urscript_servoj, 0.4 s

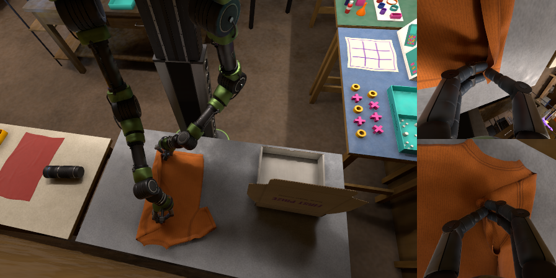R joints -24 21 56 26 -57 78, 609 8 831, 43 -16 -89, 25 -93 28, 0, tips 0 -5 143, 12 5 145, -12 7 145. L joints -35 -18 91 74 -52 86, 272 -74 830, -1 -45 -89, 0 -89 45, 0, tips 0 5 141, 12 -7 144, -12 -7 144. Torso joints 763. Base. Camera 742 346 1943, -45 -15 -88, -15 98 -9
servoj([-0.4163, 0.3590, 0.9760, 0.4479, -1.0001, 1.3585]) # right
rq_move(255) # right
set_thumb([0.000, -0.005, 0.143]) # right
set_index([0.012, 0.005, 0.145]) # right
set_middle([-0.012, 0.007, 0.145]) # right
servoj([-0.6046, -0.3200, 1.5846, 1.2848, -0.9109, 1.4937]) # left
rq_move(255) # left
set_thumb([0.000, 0.005, 0.141]) # left
set_index([0.012, -0.007, 0.144]) # left
set_middle([-0.012, -0.007, 0.144]) # left
set_torso([0.763])
set_base([0.000, 0.000, 0.0000])

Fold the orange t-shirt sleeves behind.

servoj([-0.3835, 0.3569, 0.9722, 0.5589, -1.0079, 1.2933]) # right
set_thumb([0.000, 0.000, 0.140]) # right
set_index([0.012, 0.000, 0.143]) # right
set_middle([-0.012, 0.001, 0.143]) # right
servoj([-0.7125, -0.2985, 1.6627, 0.9277, -0.8797, 1.8387]) # left
set_thumb([0.000, -0.009, 0.134]) # left
set_index([0.012, 0.005, 0.139]) # left
set_middle([-0.012, 0.005, 0.139]) # left
